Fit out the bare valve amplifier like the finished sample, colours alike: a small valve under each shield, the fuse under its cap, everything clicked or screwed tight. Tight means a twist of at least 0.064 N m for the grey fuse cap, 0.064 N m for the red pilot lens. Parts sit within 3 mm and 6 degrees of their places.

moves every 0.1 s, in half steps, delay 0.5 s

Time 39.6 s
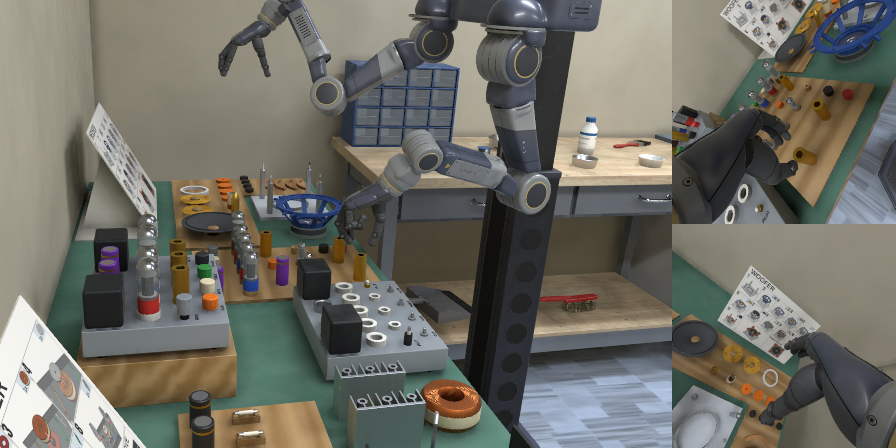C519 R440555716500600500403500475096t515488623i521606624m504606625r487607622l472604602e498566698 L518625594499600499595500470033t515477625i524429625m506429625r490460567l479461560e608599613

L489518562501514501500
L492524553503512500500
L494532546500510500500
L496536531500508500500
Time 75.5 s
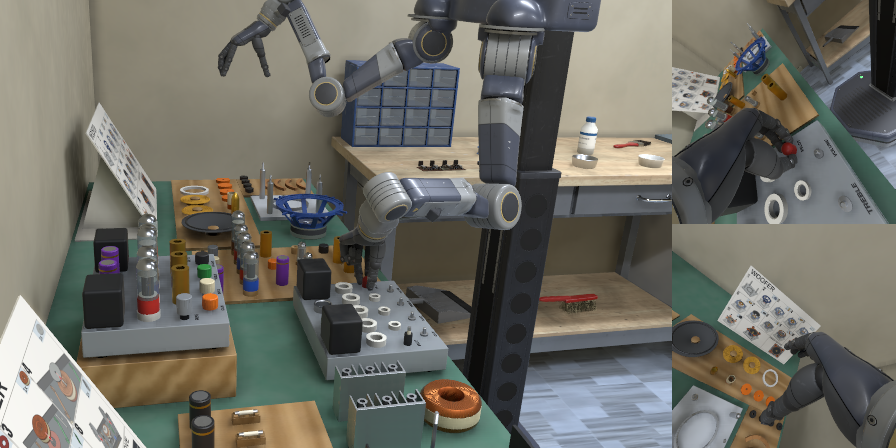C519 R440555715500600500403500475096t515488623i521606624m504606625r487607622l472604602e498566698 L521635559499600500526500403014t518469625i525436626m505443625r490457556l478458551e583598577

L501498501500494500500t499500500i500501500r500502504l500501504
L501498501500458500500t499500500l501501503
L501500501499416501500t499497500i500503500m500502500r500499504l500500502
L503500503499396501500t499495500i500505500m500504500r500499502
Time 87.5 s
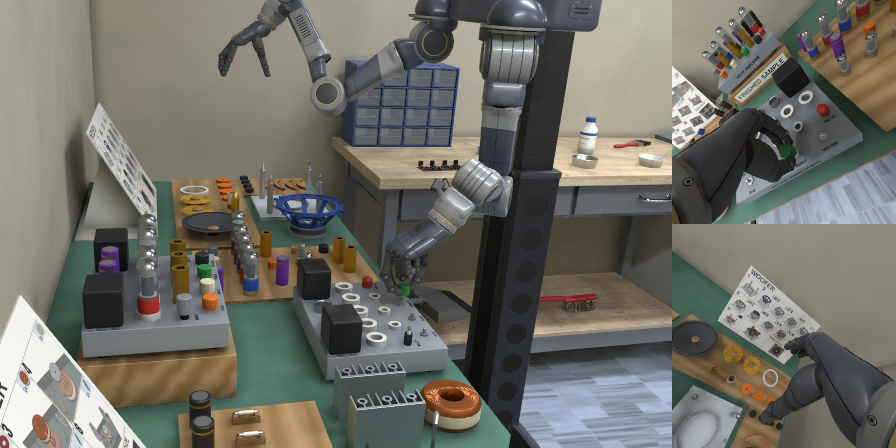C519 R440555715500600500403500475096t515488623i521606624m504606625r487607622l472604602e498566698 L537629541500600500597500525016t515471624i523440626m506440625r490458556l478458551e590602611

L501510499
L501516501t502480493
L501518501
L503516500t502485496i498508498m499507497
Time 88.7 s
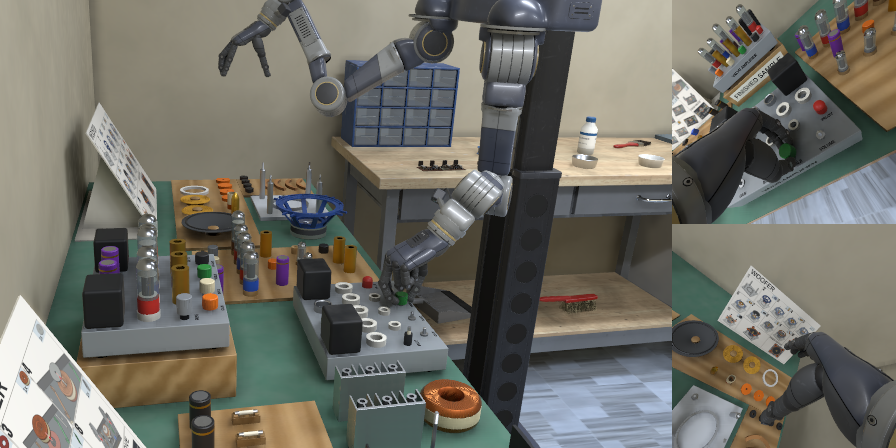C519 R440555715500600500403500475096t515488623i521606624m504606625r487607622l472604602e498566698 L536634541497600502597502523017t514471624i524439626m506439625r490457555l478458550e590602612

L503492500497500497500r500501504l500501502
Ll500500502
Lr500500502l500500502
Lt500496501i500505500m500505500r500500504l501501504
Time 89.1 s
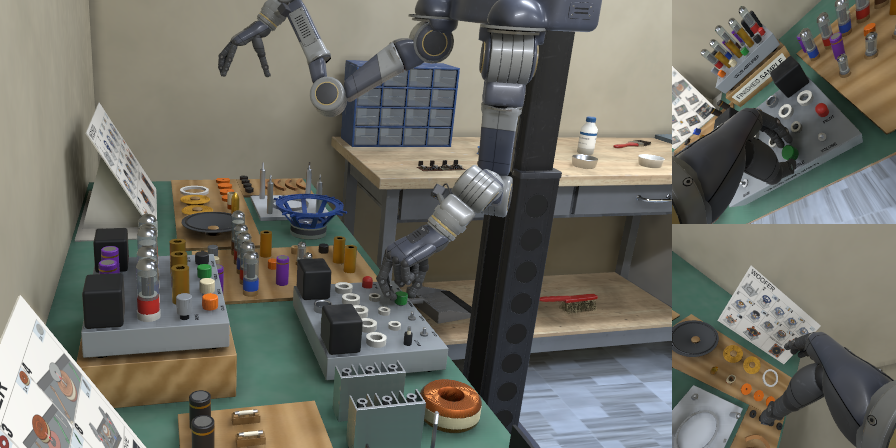C519 R440555715500600500403500475096t515488623i521606624m504606625r487607622l472604602e498566698 L536631541498600502597502525027t514475624i525434626m506433625r490458556l478459551e590602611

Li500506500
Lt500495500i500506500m500505500
Lt500494500i500506500m500506500
Lt500494500i500506500m500505500
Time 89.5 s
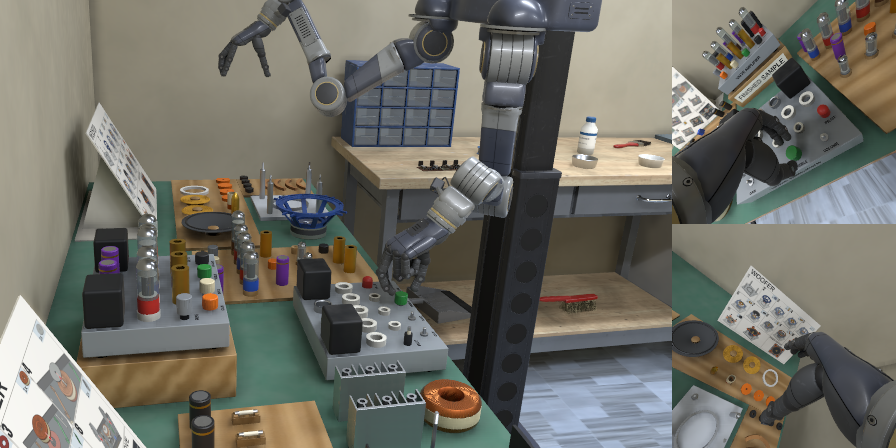C519 R440555715500600500403500475096t515488623i521606624m504606625r487607622l472604602e498566698 L537629541500600500597500525032t515477624i524430626m506430625r490459562l478460556e590602611

Lt500495500i500506500m500506500
Lt500494500i500507500m500506500
Lt500494500i500507500m500506500
Lt500494499i500507499m500506499
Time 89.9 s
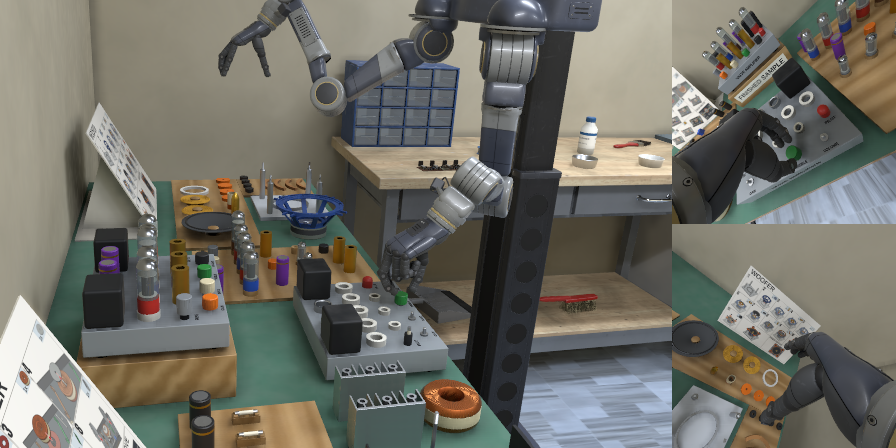C519 R440555715500600500403500475096t515488623i521606624m504606625r487607622l472604602e498566698 L537629541500600500597500525023t515473625i524435626m506435626r490459566l479461560e590602611

Lt500494499m500506499
L501500501t500495500m500504500
L501508501
L501516501t500498499i499502499m500501499
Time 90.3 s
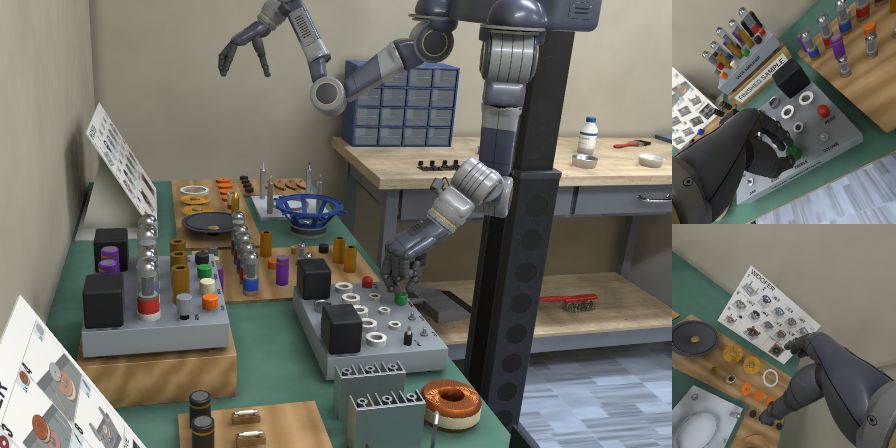C519 R440555715500600500403500475096t515488623i521606624m504606625r487607622l472604602e498566698 L537629541500600500597500525009t515467625i524443626m506442626r490459566l479461560e590602611

L503522503t501490496i499505498m500505497r500500498l500499498
L503532503t502482493i498508497m499508496r500500497l501500497
L504538502t502478490i497510496m499509495l501500497
L501546501t503480492r500500497l501499497
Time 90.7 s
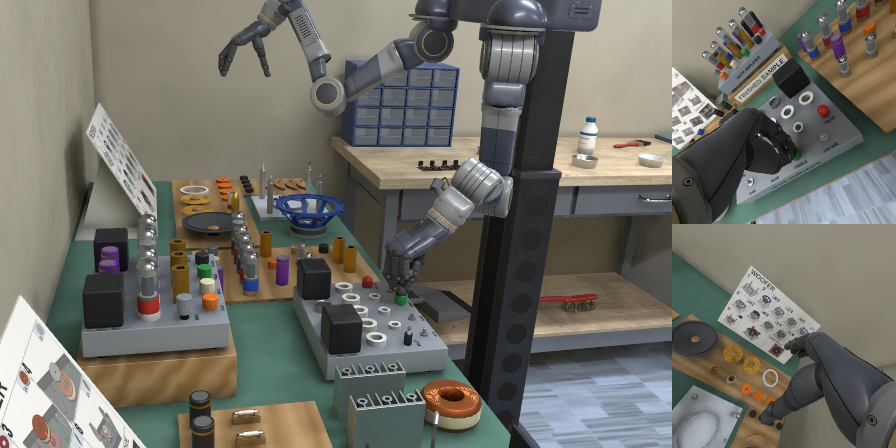C519 R440555715500600500403500475096t515488623i521606624m504606625r487607622l472604602e498566698 L537629541500600500597500525000t515460624i524449625m506449625r490459566l479461560e590602611

L501546501r500500497l501499497
L501544501t503480492
L499528499r500500497l500500498
L499508496t503481492m499507496
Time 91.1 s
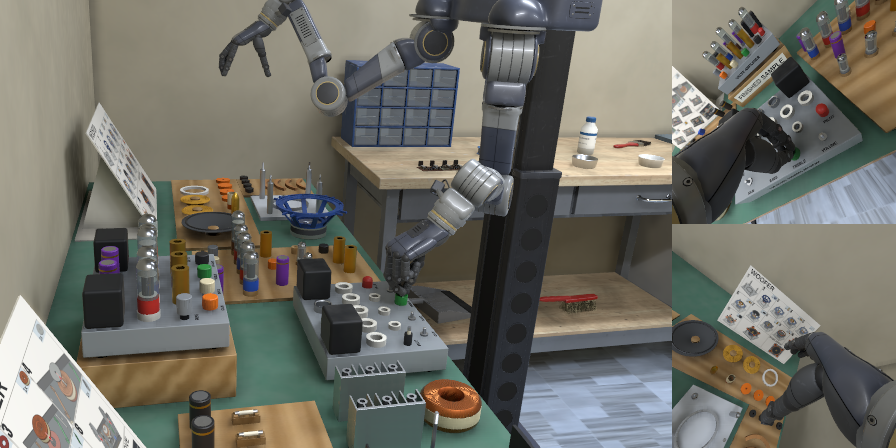C519 R440555716500600500403500475096t515488623i521606624m504606625r487607622l472604602e498566698 L537630541499600499597501525000t515458624i524451625m506451624r490459564l479461558e590602612

L499492496t502488495i499503498m500502498r500499500l499500500
L499478499t501502499i501493500m501492501r500500502l500500502
L501478501t500513501i502485501m501485502r500500506l500501505
Lt500514502m501486502
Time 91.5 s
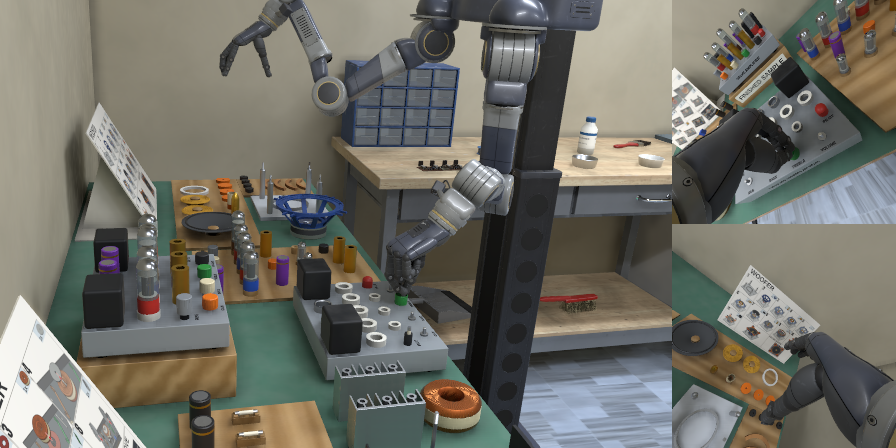C519 R441556716500600500403500475096t515488623i521606624m504606625r487607622l472604602e498566698 L537630542499600498597502525000t514458624i523451625m506452624r490460561l479460555e590602612

Li500491501m500491501r500500504l500500504
Lt500505500
hold
hold
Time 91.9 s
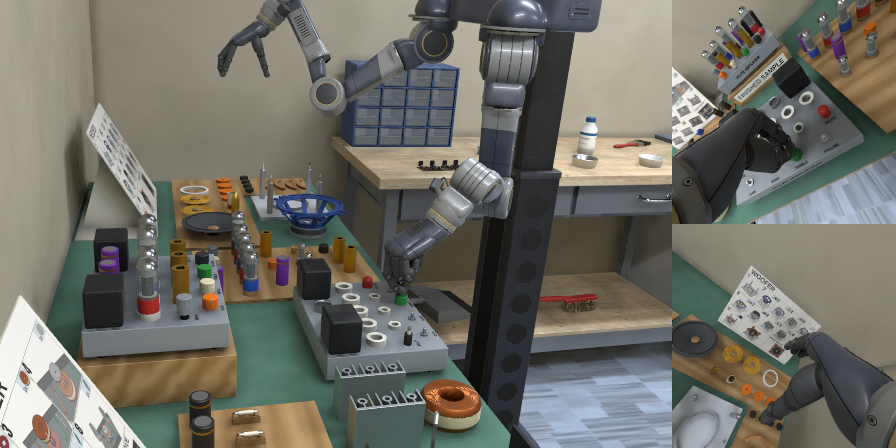C519 R439556715500600501403500475096t515488623i521606624m504606625r487607622l472604602e498566698 L536628541500600501597500525000t515457623i523449625m506449624r490459560l478460554e590602610

hold
L503500500
hold
hold
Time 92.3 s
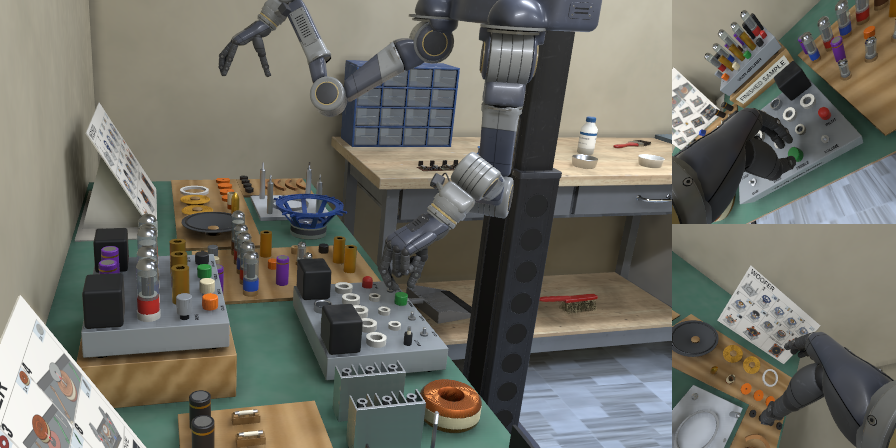C519 R440555716500600500403500475096t515488623i521606624m504606625r487607622l472604602e498566698 L537627541500600500597500525019t515470625i524436626m506436625r490460566l478461559e590602610

hold
L492490518
L484482542500502500500t500504501i500496500m500496500
L474484567500504500500t500508501i500492500m500492500e506494543
L466490585500506500500t500507500
L461496594500506500500
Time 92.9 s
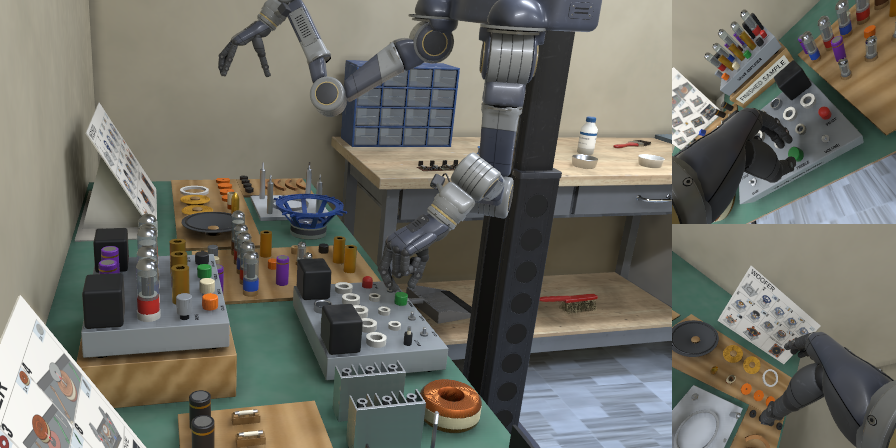C519 R440555715500600500403500475096t515488623i521606624m504606625r487607622l472604602e498566698 L537627541500600500597500525020t515471624i524436626m506436625r490460566l478461560e590602610

L461500600500506500500
L463502596500504500500
L463504596500504500500
L463504596501506501500e528480537
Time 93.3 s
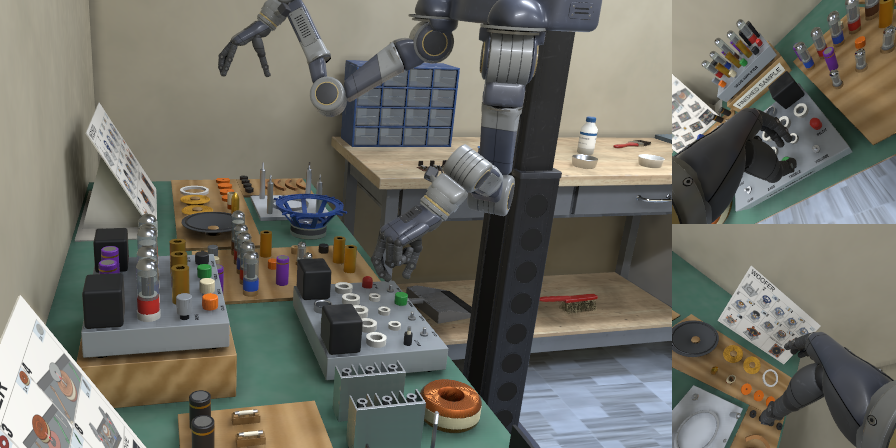C519 R440555715500600500403500475096t515488623i521606624m504606625r487607622l472604602e498566698 L533625549500600500597500523028t515474625i524432626m506432625r490460566l478461560e591601615

L463504596501506501500e524482529
L460504596500506500500e523488517
L460504596500506500500e518492508
L463504596501506501500e513496505
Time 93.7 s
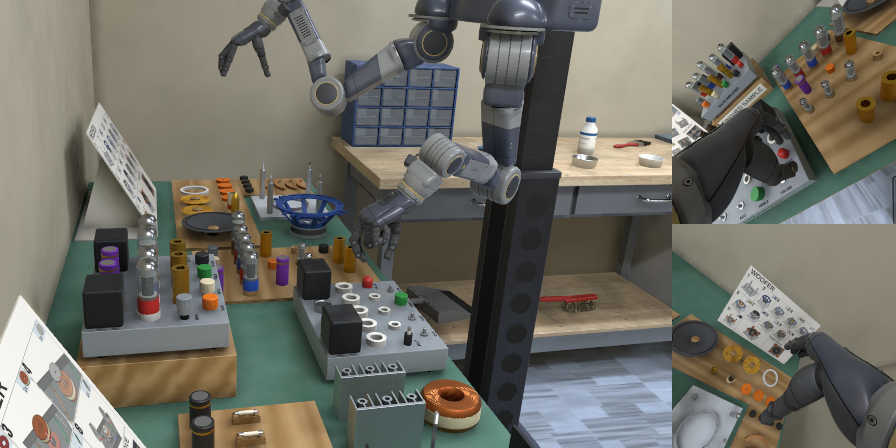C519 R440555716500600500403500475096t515488623i521606624m504606625r487607622l472604602e498566698 L524624571501600500598500519036t515478624i524428626m506428625r490460566l478461560e597597628

L464504595501506501500e504498502
L463508590500506500500e497502497
L466512582e494508487
L473516568501504501500
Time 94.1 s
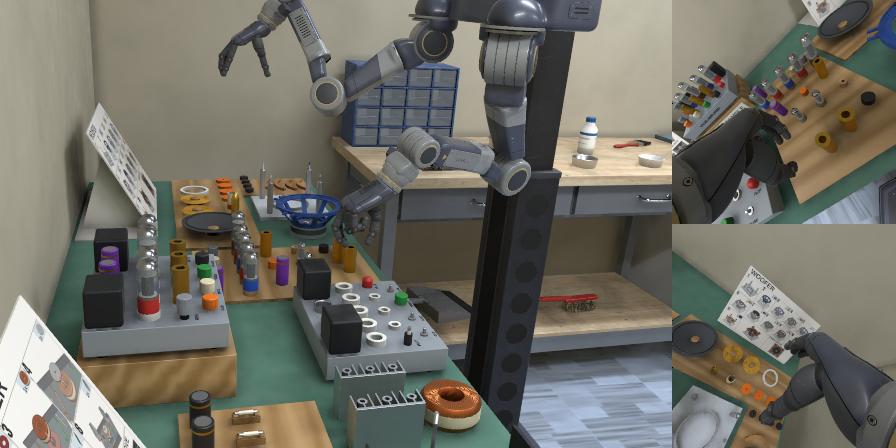C519 R440555716500600500403500475096t515488623i521606624m504606625r487607622l472604602e498566698 L515625592500600500599500515036t515478624i524428626m506428625r490460566l478461560e603594634

L479522557501504501500
L484530545
L487538536501502501500
L493542525
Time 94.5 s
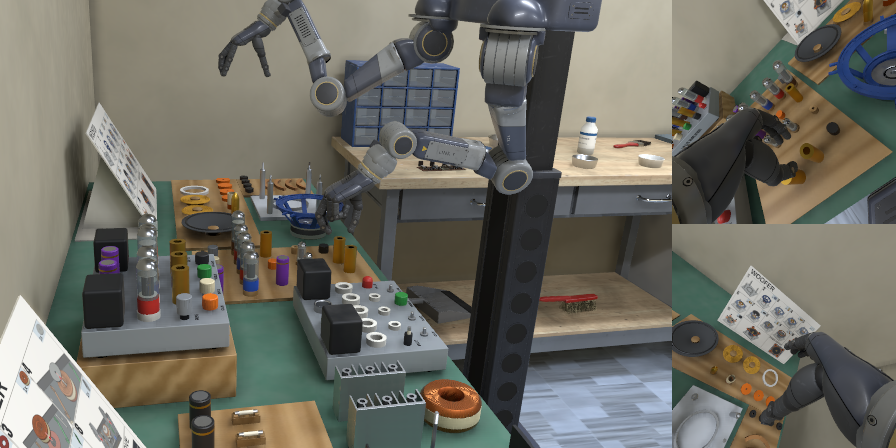C519 R440555716500600500403500475096t515488623i521606624m504606625r487607622l472604602e498566698 L506626613501600500599499511036t515478624i524428626m506428625r490460566l478461560e604593635

L497538511
L500522503
L501506499500500500500
hold
